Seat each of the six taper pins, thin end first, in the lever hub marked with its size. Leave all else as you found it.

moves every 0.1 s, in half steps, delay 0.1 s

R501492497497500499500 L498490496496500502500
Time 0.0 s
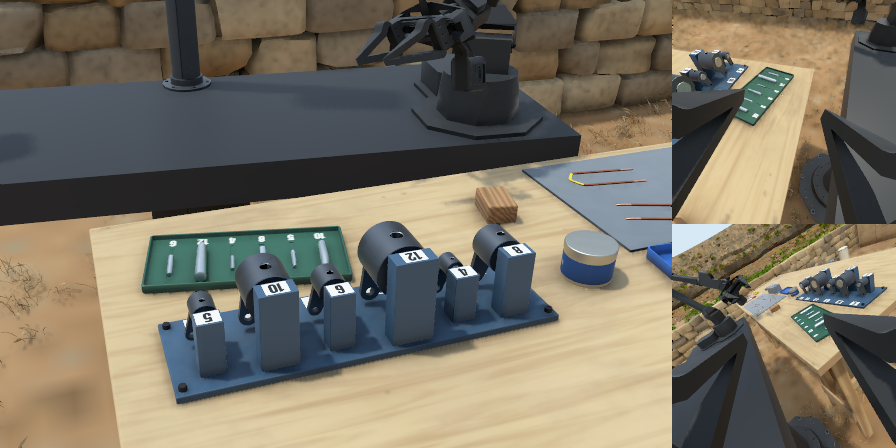C529 R393572467598508483481524405066 L515574492427533440445524580066

L492494491494506496500
L480500483491516489500
L469506472480530474500
L460508463464546456460
L457510460450560443460
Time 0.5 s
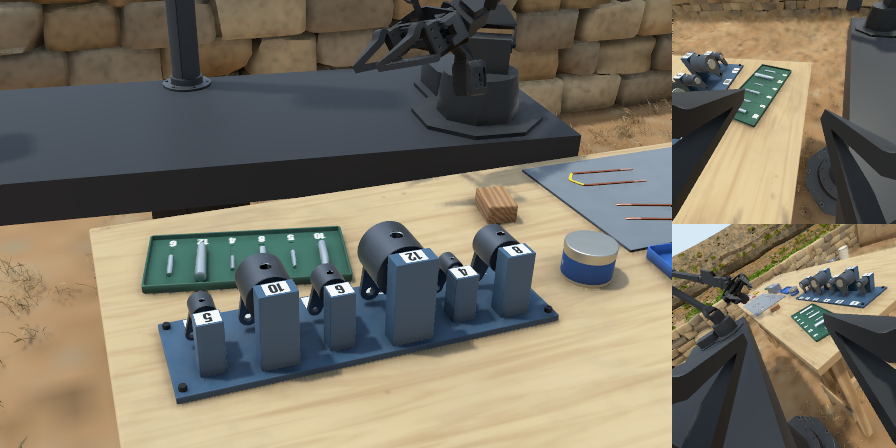C529 R393572468598508483481524405066 L512577490424538447460536584061

L459512459439570437460
L459512461432576437487
L459514461429580439500
L462514462428584442500
L462514462429586445500
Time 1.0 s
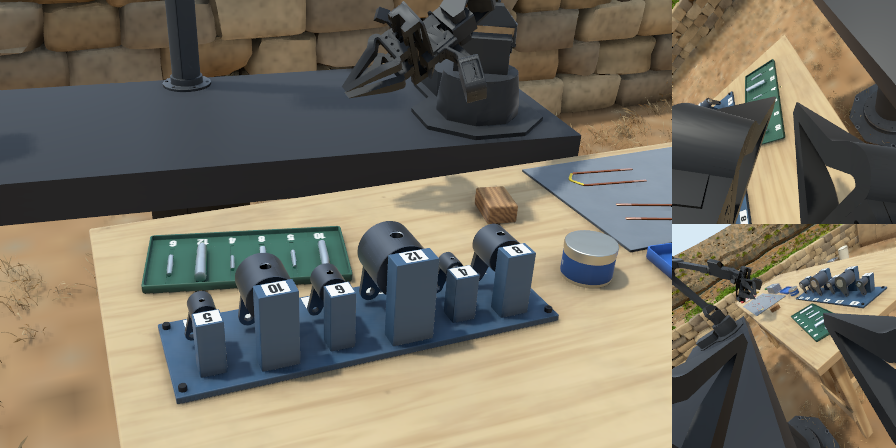C529 R393572468598508483481524405066 L505582483422554467525574562017

L465512463428588448500
L465512463429588450500
L466512465428590452500
L466512465429592454500
L467512464429594456500
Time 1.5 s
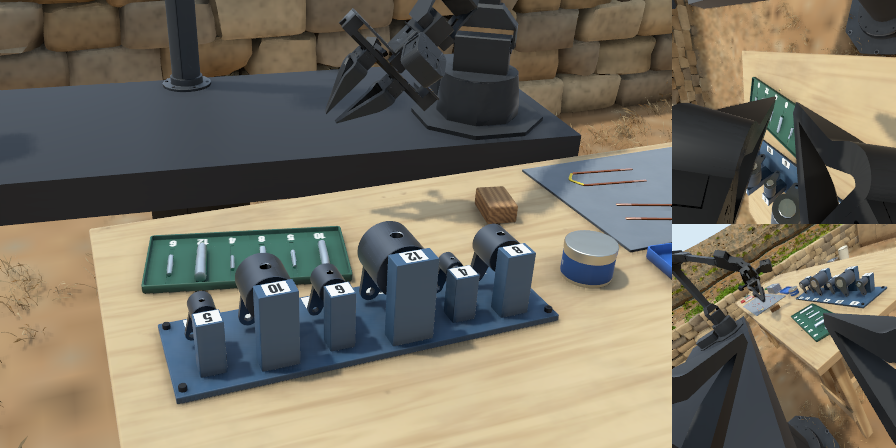C529 R393572468598508483481524405066 L499587477430570484571570493017

L468512461432596457500
L468510461433596459500
L468510461435598460500
L468510461436598462500
L468510461438600461500
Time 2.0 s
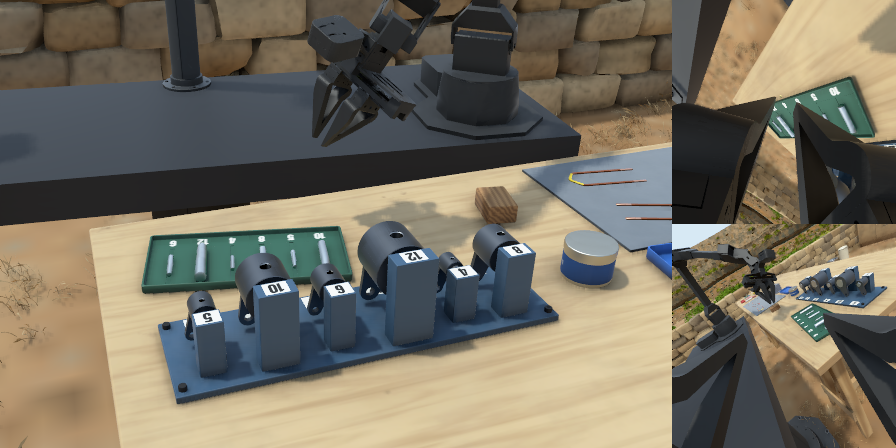C529 R393572468598508483481524405066 L494593471446584493556530423017

L470510460440602460500
L470508460442602460500
L468508459445602458500
L467510458447604457500
L467510458449604456500
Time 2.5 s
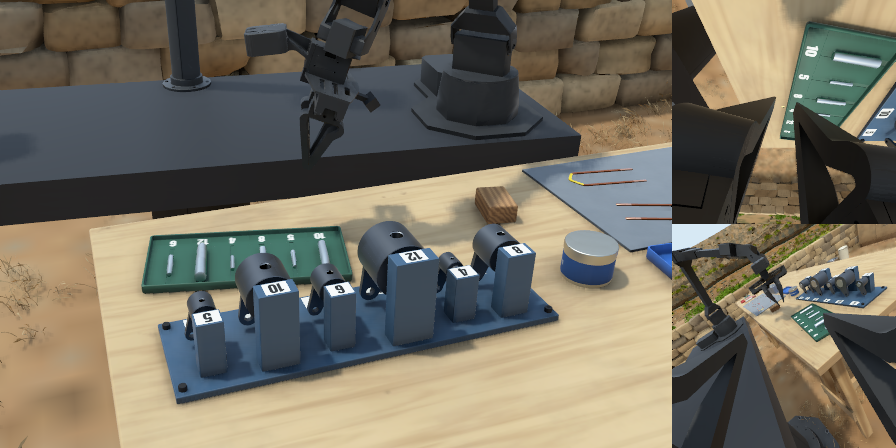C529 R393572468598508483481524405066 L489598464467594492491488401017

L467510458453606457500
L466512456457604455500
L466512456458604453500
L466514456462602451500
L464516456464600450500
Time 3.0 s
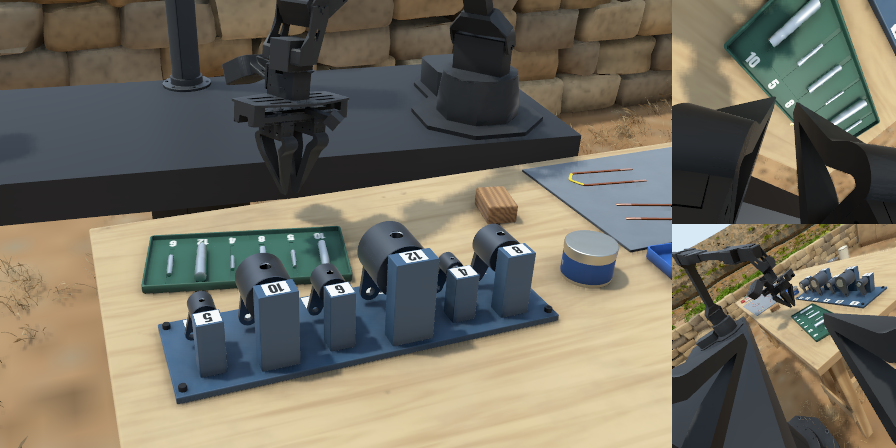C529 R393572468598508483481524405066 L484604457490598481422480440017

L467514458472588453500
L469512463477572460500
L474510470483552470500
L479508476488534481500
L483502481
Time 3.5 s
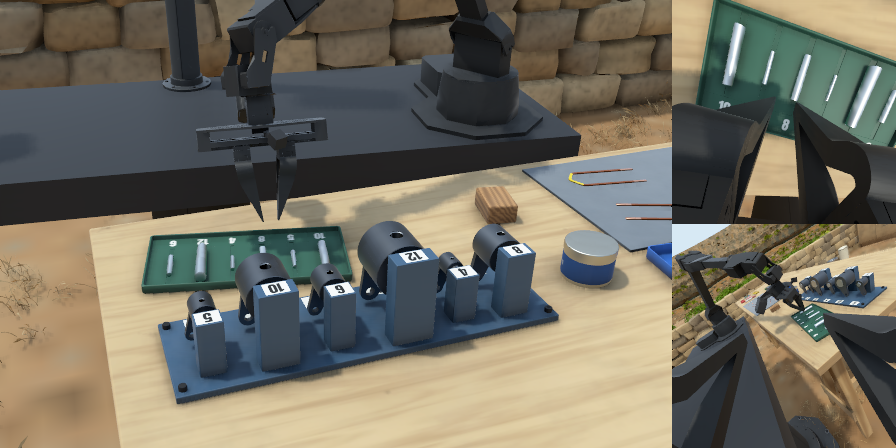C529 R393572468598508483481524405066 L480611452505596471401501485017

L487494486495510498500
L488486488
hold
hold
hold
L489486489495496515500
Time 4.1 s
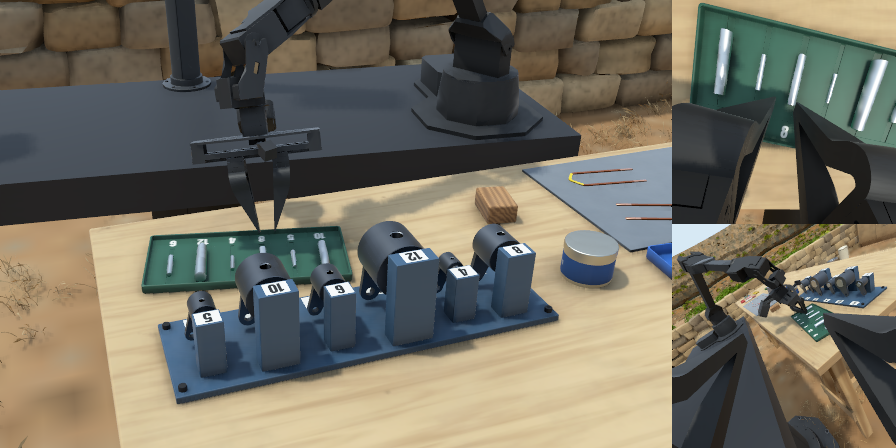C529 R393572468598508483481524405066 L480613451506595471401503489017

L487496490495492524500
L491514493496492521500
L496522495498494512500
L496514495498498505500
L495514498
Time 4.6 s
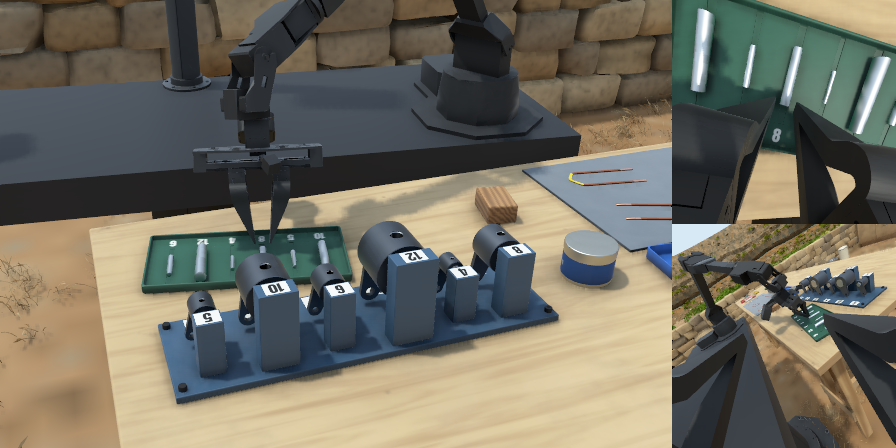C529 R393572468598508483481524405066 L478618451499595470401495486017

hold
hold
hold
L497492497498500501483
hold
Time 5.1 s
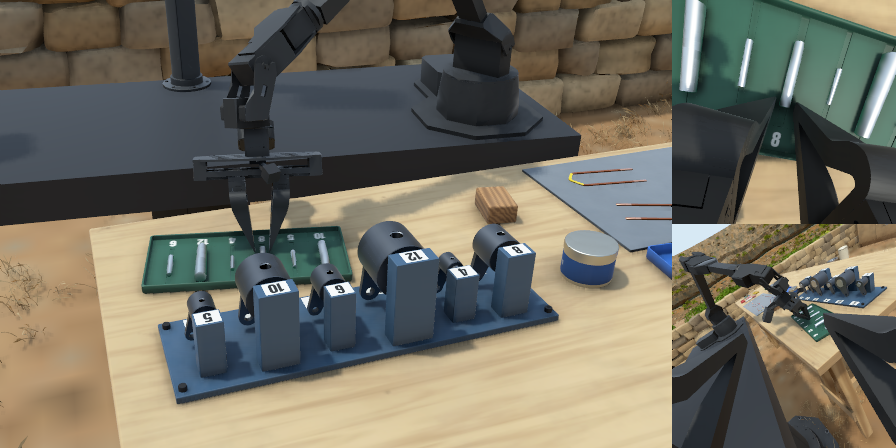C529 R393572468598508483481524405066 L478619451499596470401495486008

hold
hold
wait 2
L494470496493500505500
L495446493491498508500
L506426489487492510500
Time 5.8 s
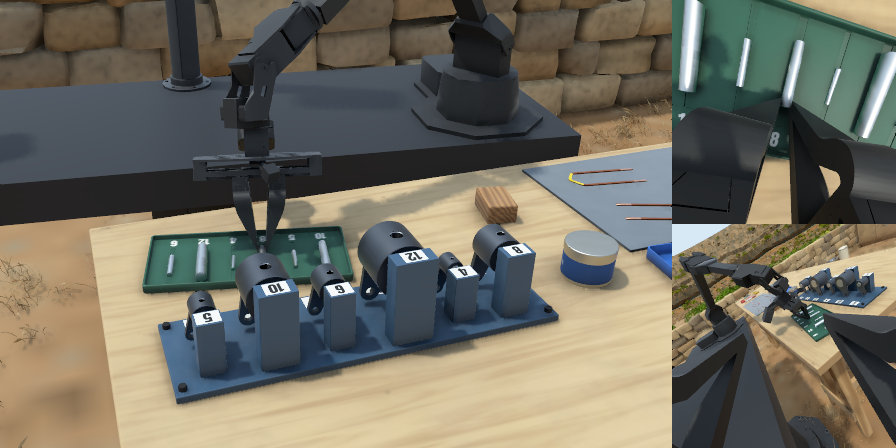C529 R393572468598508483481524405066 L478619451499595470401494486008

L523406482483484511500
L541398474475464513500
L560400468468442518500
L572406465462422523500
L578408463455412528500
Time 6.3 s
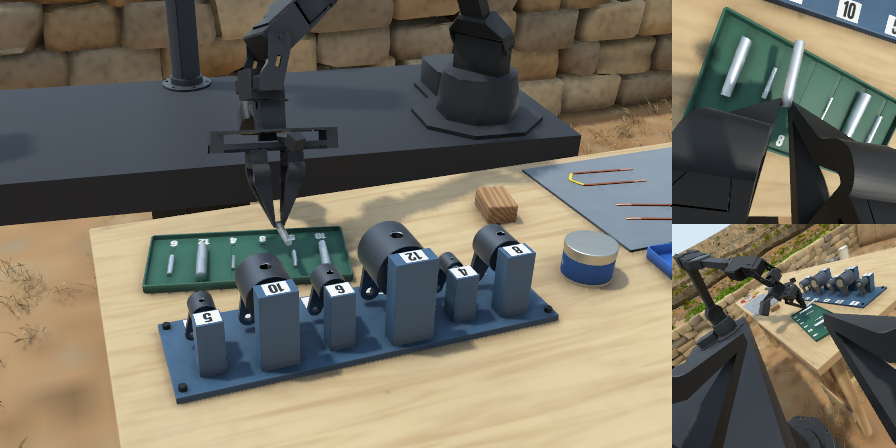C529 R393572468598508483481524405066 L486608448503591459410484459008

L580412464449408534500
L581416466445408539500
L582420468443412546500
L580424468441416551500
L579426467440422558500
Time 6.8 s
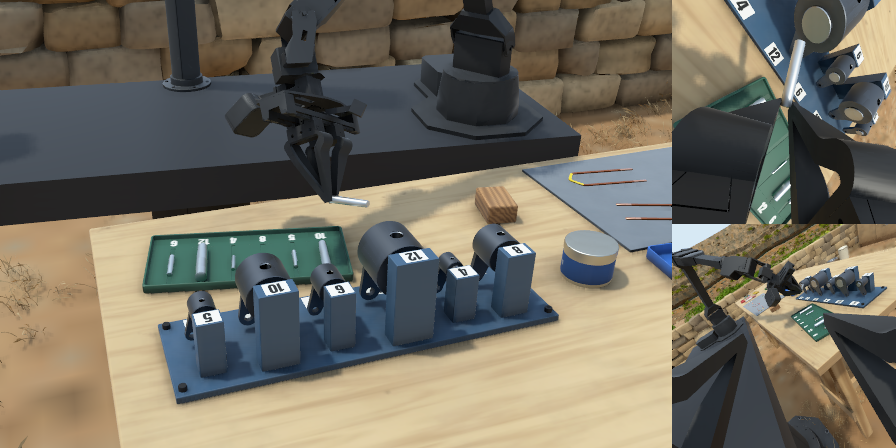C529 R393572468598508483481524405066 L502599443517576437462446425008

L579428467440426562500
L580428468440432569500
L580430468440436573500
L579434471442442579500
L579436471444446582500
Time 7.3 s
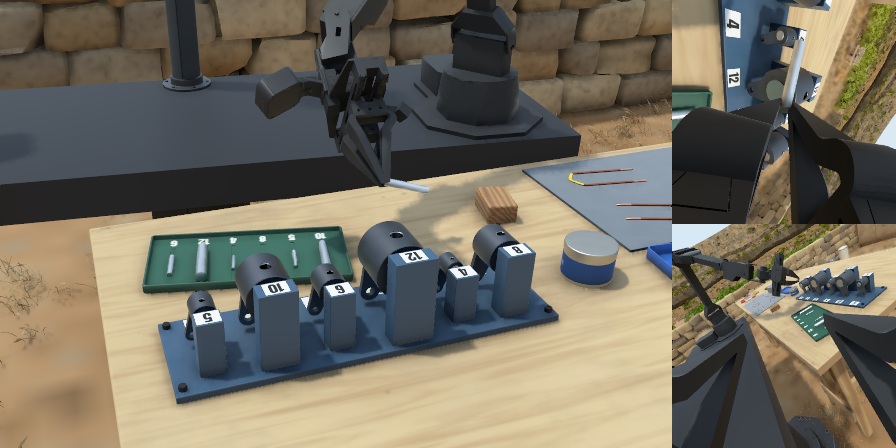C529 R393572468598508483481524405066 L517591438522558421533420450008

L579438471447450585500
L579438471449454589500
L579440471449458591500
L577444472453460594500
L575448473458464590500
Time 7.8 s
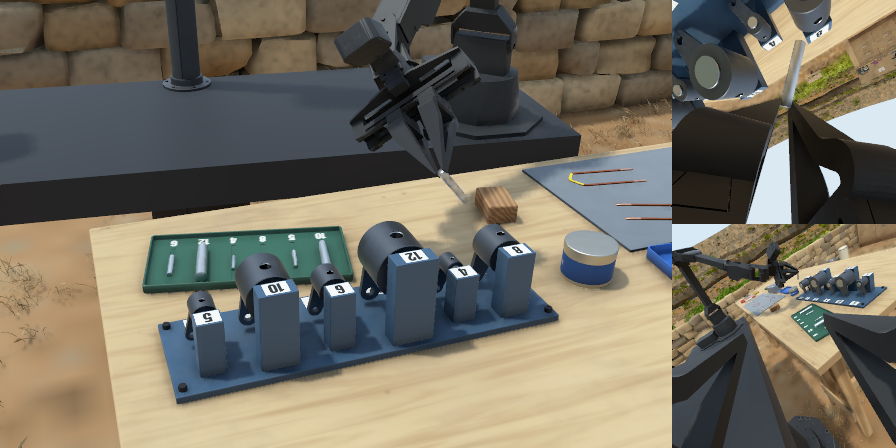C529 R393572468598508483481524405066 L533585432519544412588452495008

L572454474464470585500
L562468476472476568500
L550482479480482550500
L535484479485488532500
L521484478488494518500
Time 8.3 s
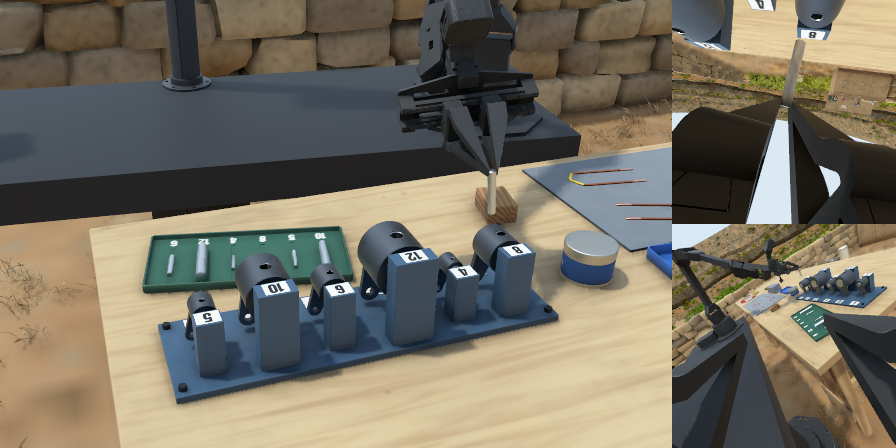C529 R393572468598508483481524405066 L544583428517537409598498518008

L512486482493496509500
hold
hold
hold
hold
L506492493493498499500
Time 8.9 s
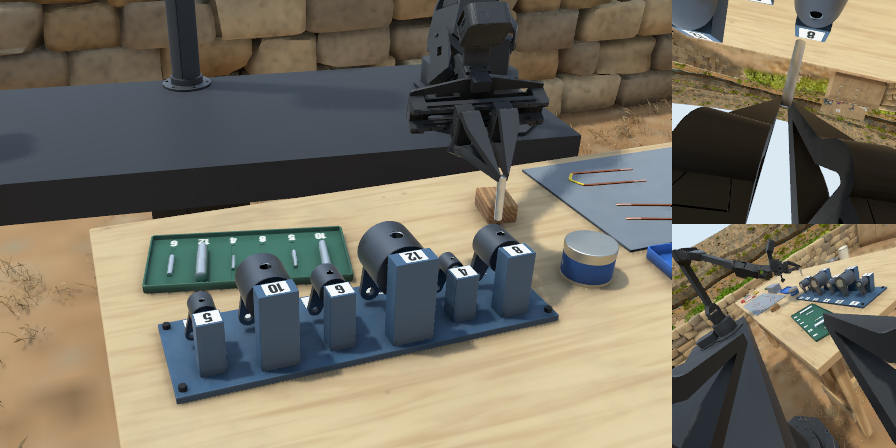C529 R393572468598508483481524405066 L546584427517537409598502519008

L509506496
L510512498490498498500
L510516498
L507508497492498497500
L505500496
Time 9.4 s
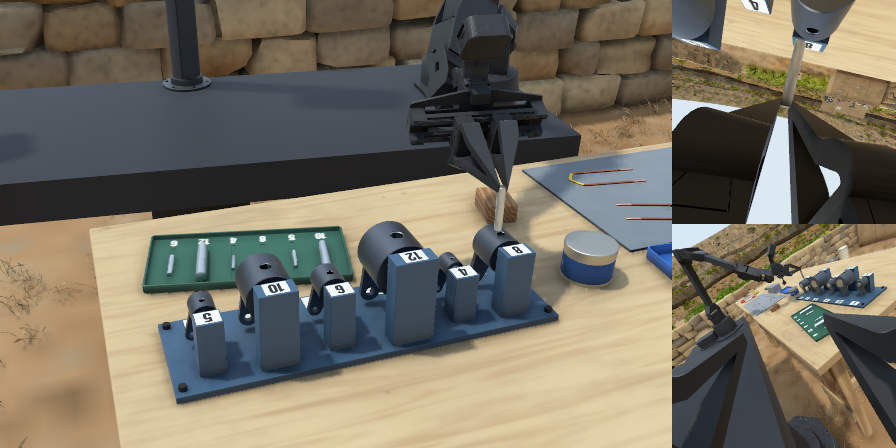C529 R393572468598508483481524405066 L546588427518534408598502520008

L506494498
L504492498496500500500
hold
hold
L498482494494502500500
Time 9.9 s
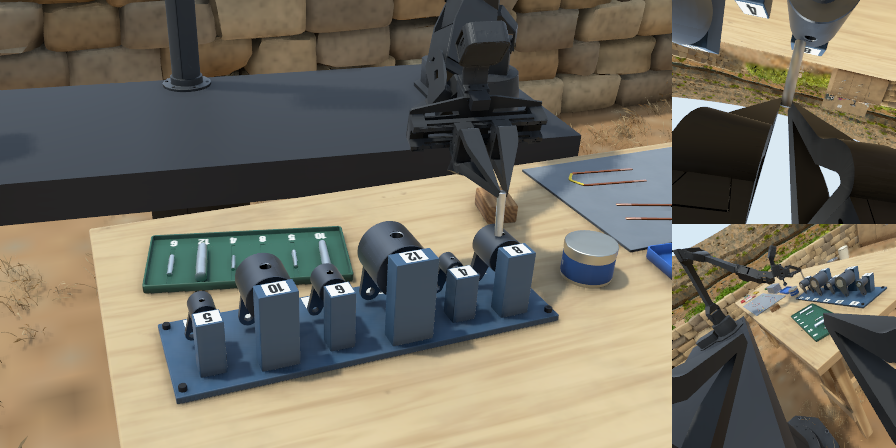C529 R393572468598508483481524405066 L546588427518533407598502520008

L494474492492502501500
L494474492
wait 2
L499478492494502502500
L501478491
hold
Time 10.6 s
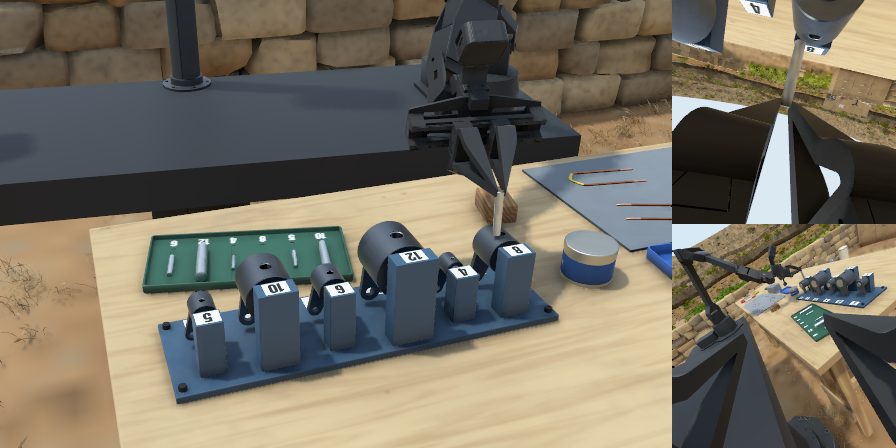C529 R393572468598508483481524405066 L546588426517532407598502518008

L505478491494500502500
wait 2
L505476491
L505476491493498503500
hold
L505474491
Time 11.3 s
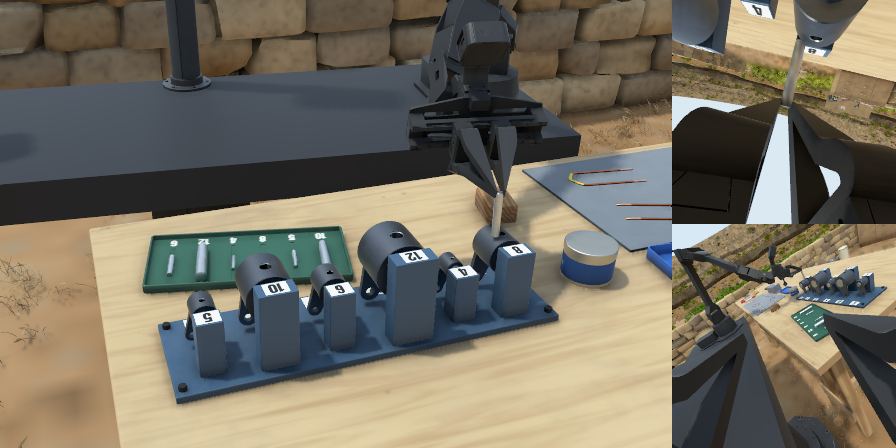C529 R393572468598508483481524405066 L546588426516533407598503518008

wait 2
L502482495495500498500
L500490496498500494500
L498492496
L498496494498500496500
L496494495498502496500
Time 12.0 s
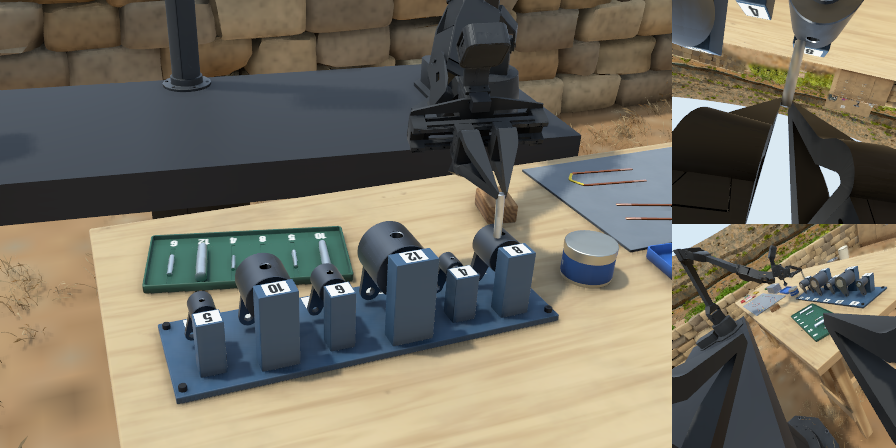C529 R393572468598508483481524405066 L546589426517533407598501518008

L496496495
L496498495499502498500
L496500495499500503500
hold
L498502496500500500500
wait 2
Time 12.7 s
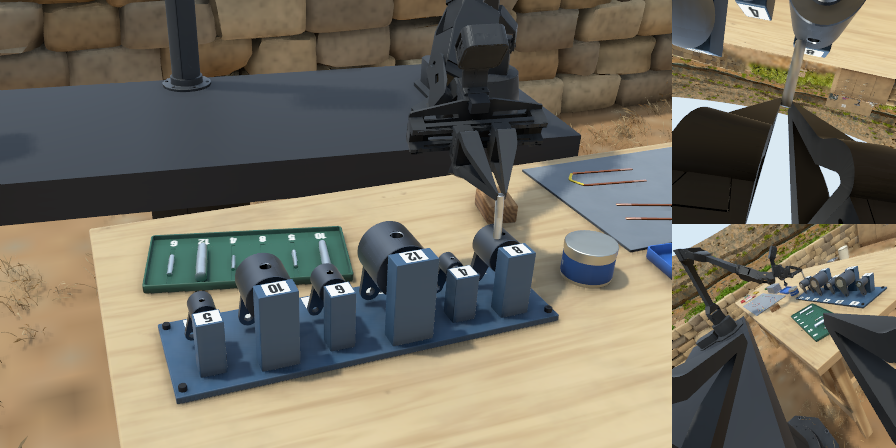C529 R393572468598508483481524405066 L546589426516532407598500518008

L498496496499498503500
L498492496496498506500
hold
L498494496497498503500
L500496496499500498500
L500498496500500496500
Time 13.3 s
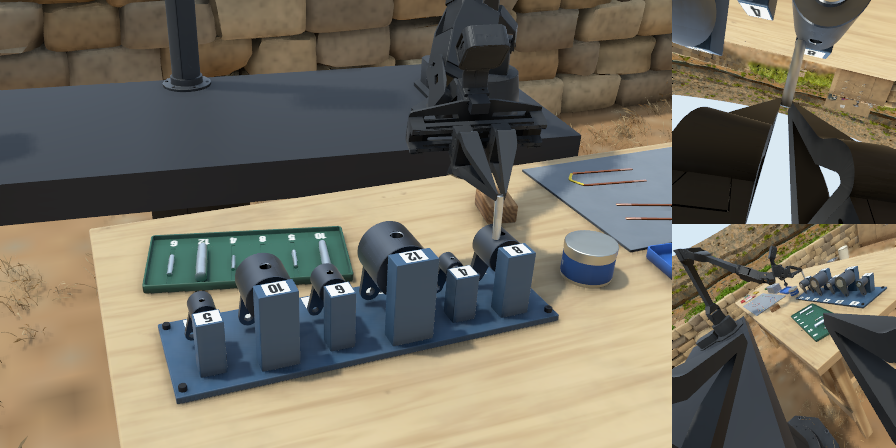C529 R393572468598508483481524405066 L546589426517532407598503518008

L500500496499500498500
L500502496499498503500
hold
L501504497501500502500
hold
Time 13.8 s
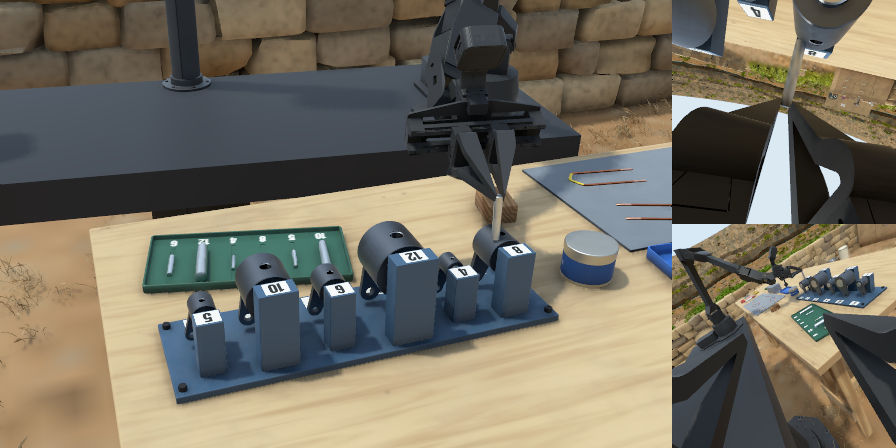C529 R393572468598508483481524405066 L546589426517532407598502518008

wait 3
L506484498496498502500
L505466496493498503500
L508460492493498505500
L508458488497498508500
L508456488497498508500
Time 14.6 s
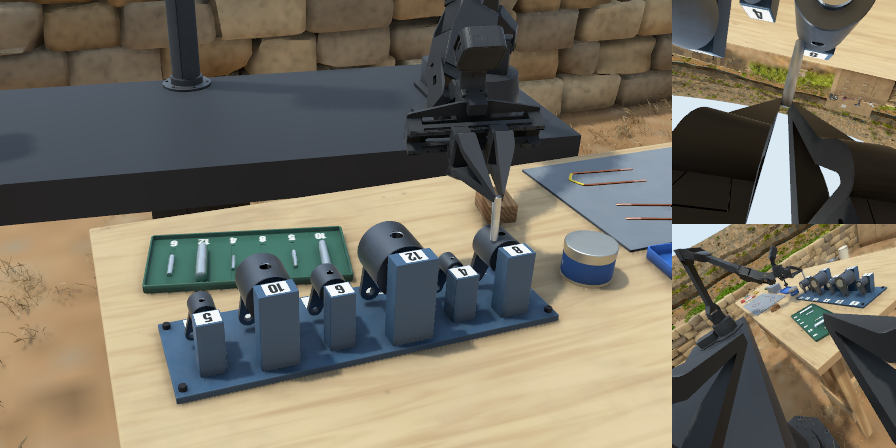C529 R393572468598508483481524405066 L545589426516533407598502518007

L510456487497498508500
L511456489496498506500
hold
hold
hold
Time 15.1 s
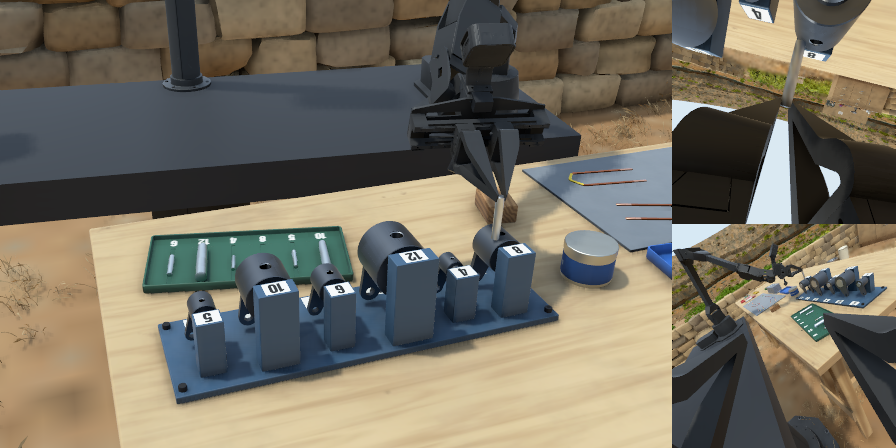C529 R393572468598508483481524405066 L546589425515537408598505518007

hold
L503460492491500499500
L501462493492502497500
L500474494496502495500
L500488494498502494500
L502492495498500496500
L502494495498500496500
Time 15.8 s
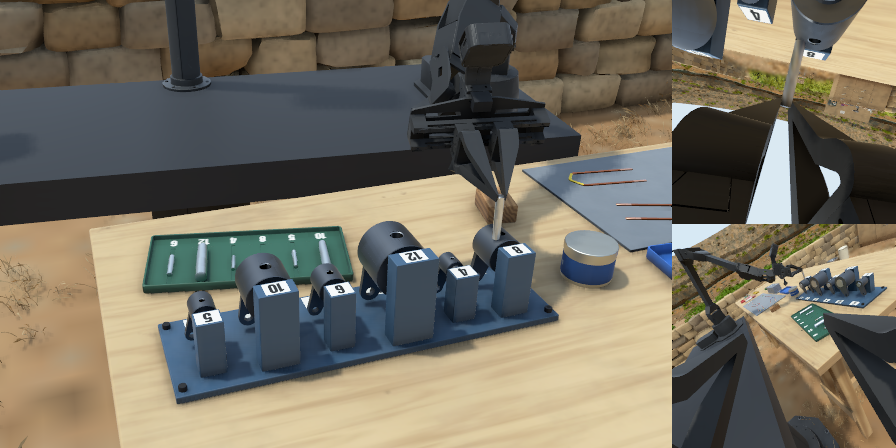C529 R393572468598508483481524405066 L546589425515537408599502517008

L502496495497498499500
L502498495499498503500
L502500495
L502500495501498502500
L503500497500500500500
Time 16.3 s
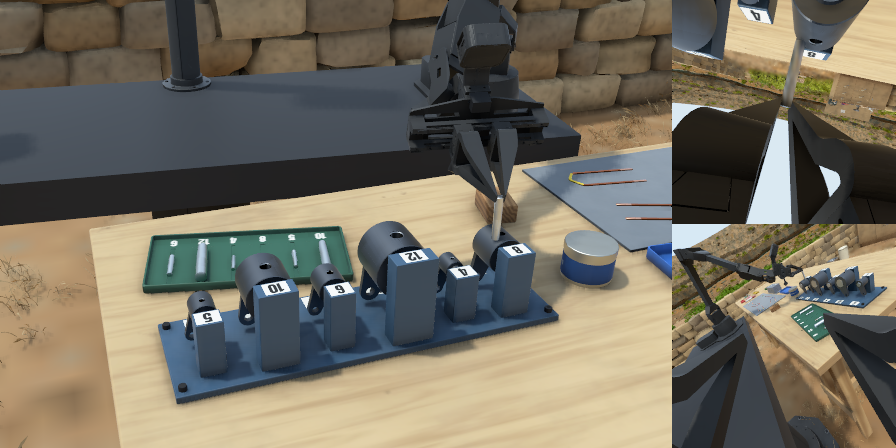C529 R393572468598508483481524405066 L546589425515537408599502517008

L503500497
hold
hold
L503498497500502494500
L500496496501504487500
L500498496500504489500
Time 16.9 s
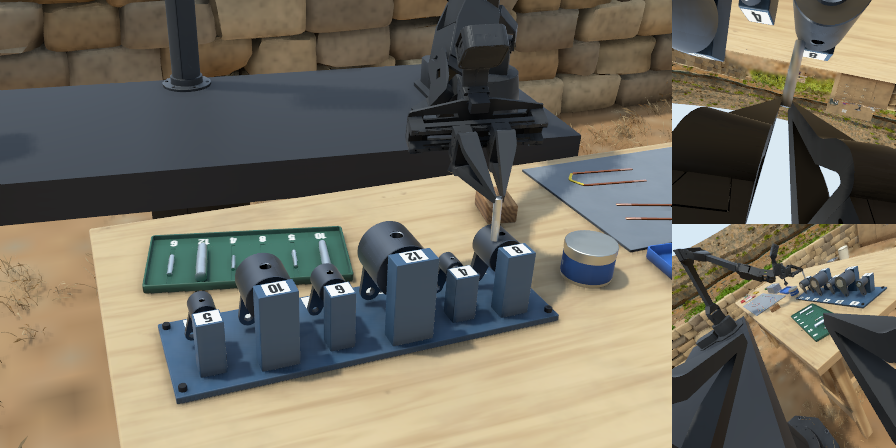C529 R393572468598508483481524405066 L545589425515536408599498515008

L503500497501500497500
L505500496500498500500
L505502496500498500500
hold
hold
hold
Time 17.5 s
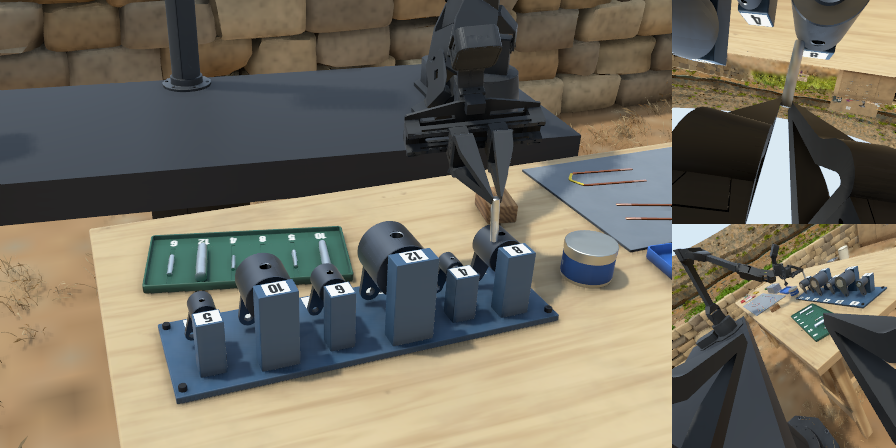C529 R393572468598508483481524405066 L544589425515536408599496514008

L505478496496500500500
L506458498493500503500
L508456499492500506500
L511460500491498510500
L513462501492498512500
L513468501494500511500
L511466500493500509500
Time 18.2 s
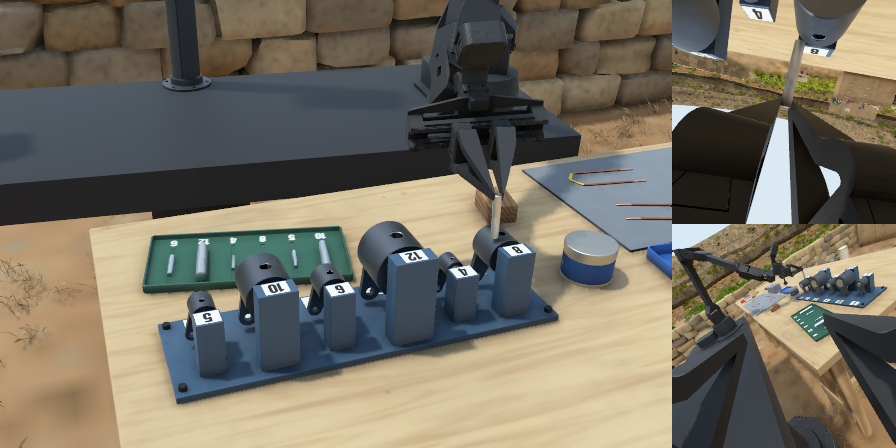C529 R393572468598508483481524405066 L545588425513536408599500514008

hold
L506466498
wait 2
L503478497496500500500
L500486496497500497500
L500490496
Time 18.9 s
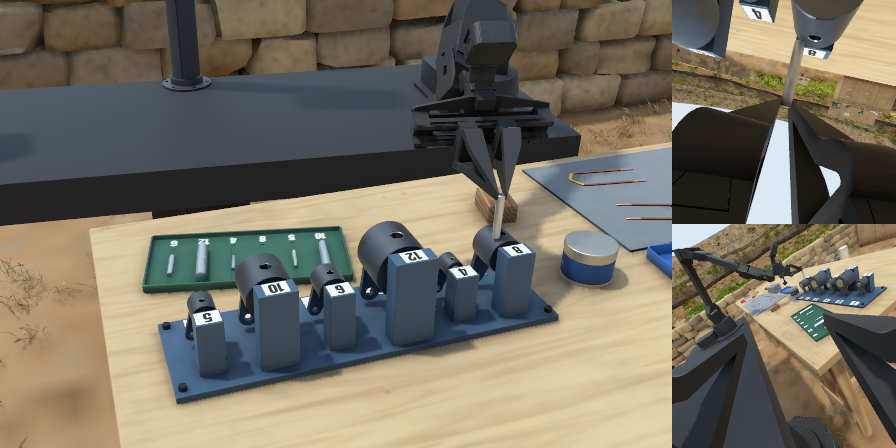C529 R393572468598508483481524405066 L546588425512537408599502514008

L500492494
L500494494498500496500
L500496494498502496500
L500498496500500500500
L500500496500498504500
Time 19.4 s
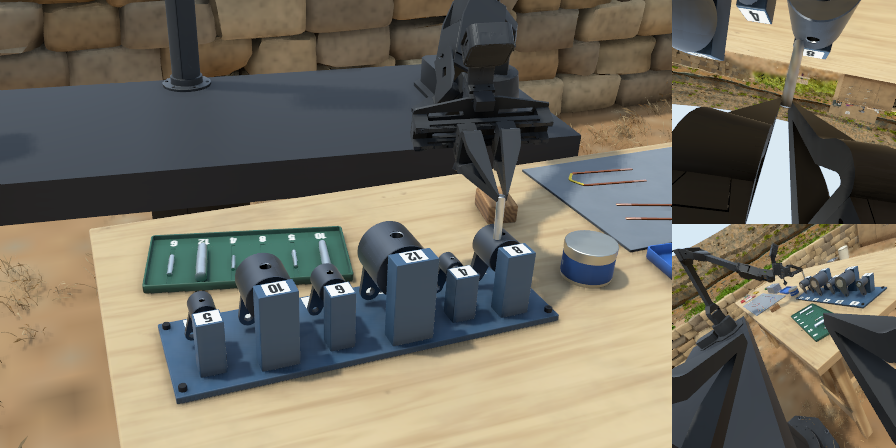C529 R393572468598508483481524405066 L546589425512537408599500513008

L500502496500498504500
L500502496501500502500
hold
hold
hold
L500498496498500501500
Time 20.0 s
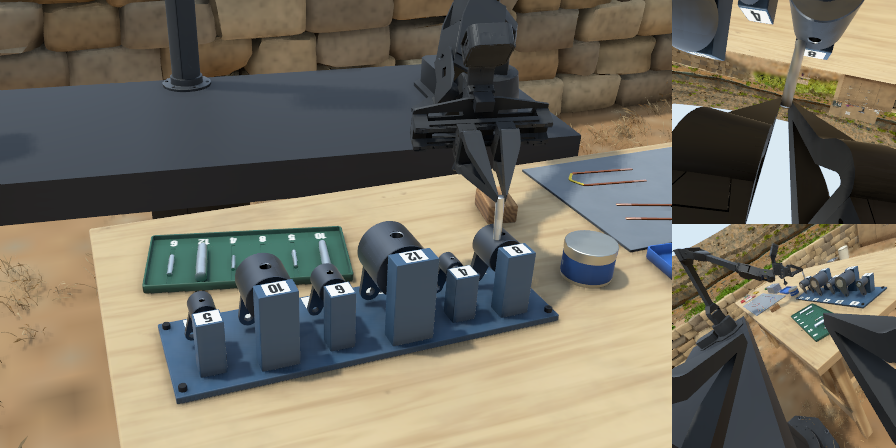C529 R393572468598508483481524405066 L546589425512537408599501513008

L500492496
L500492496497498503500
L500494496499498503500
L500496496499500498500
L500498496
L500502496499500498500
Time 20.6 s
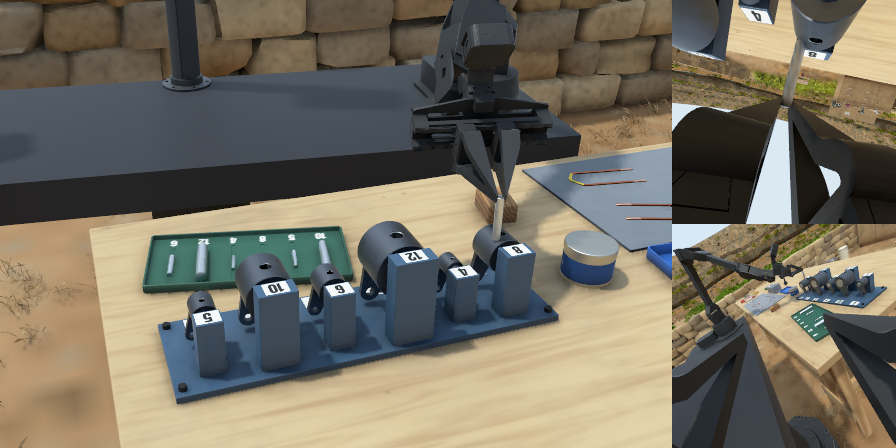C529 R393572468598508483481524405066 L546589425512537408599501513008

L500502496499498503500
L500504496501498502500
L501506497503500501500
L501506497502500499500
hold
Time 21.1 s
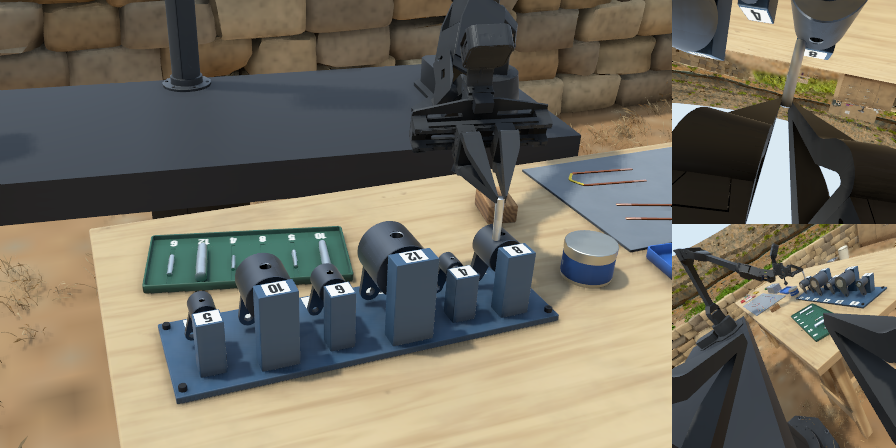C529 R393572468598508483481524405066 L546589425512536408599501514008

hold
L501480497496500502500
L502458499492500501500
L506454504491500504500
L513456510489498505500
L516460513489498505500
L519466514
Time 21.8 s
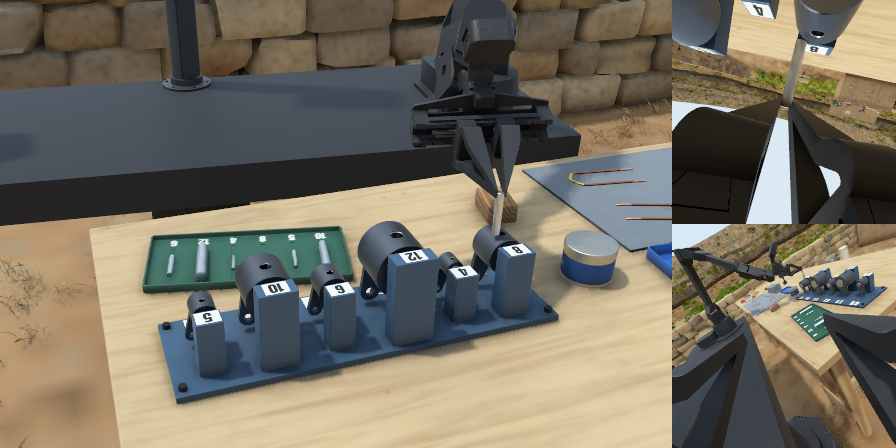C529 R393572468598508483481524405066 L546588426512536407599503514008

L515466509490498502500
L511464506
hold
hold
hold
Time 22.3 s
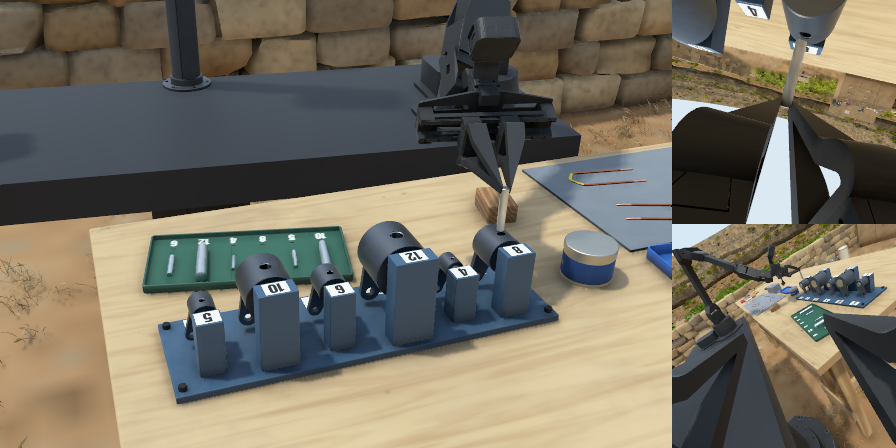C529 R393572468598508483481524405066 L547587428512535407599503514008

hold
L503480497496500500500
L500490496498500496500
L500494494
L500496494498502496500
L500496494498502496500
L500494494498502496500
L500494494497500499500
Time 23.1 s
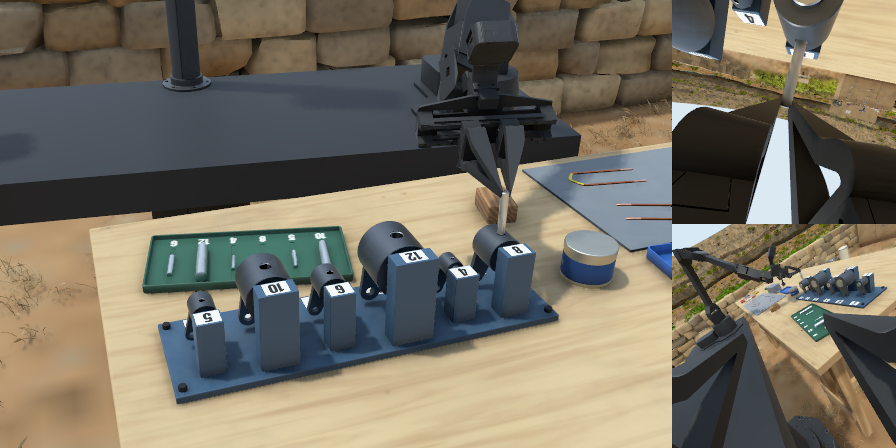C529 R393572468598508483481524405066 L547589428512536408599501513008

L501492493497498503500
L501490493496498502500
L501490493
L501488493496500500500
hold
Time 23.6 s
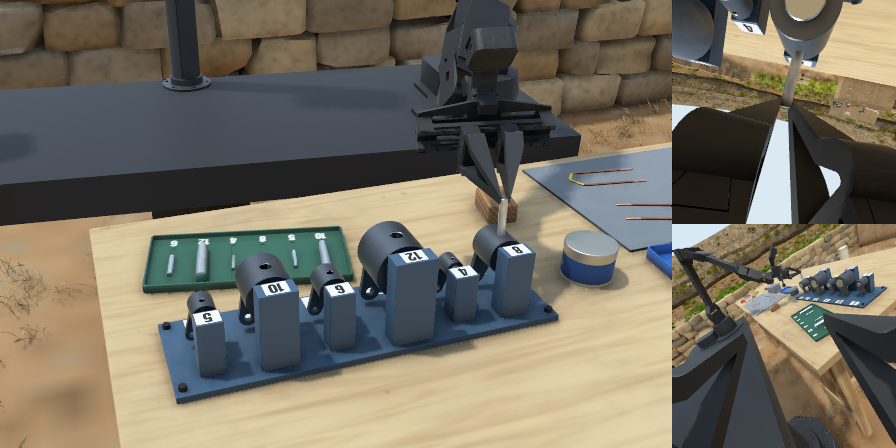C529 R393572468598508483481524405066 L548591428512537408599501513008

L500482494496500500500
hold
hold
L503496497494498502500
L504508498493498503500
L504514494493496505500
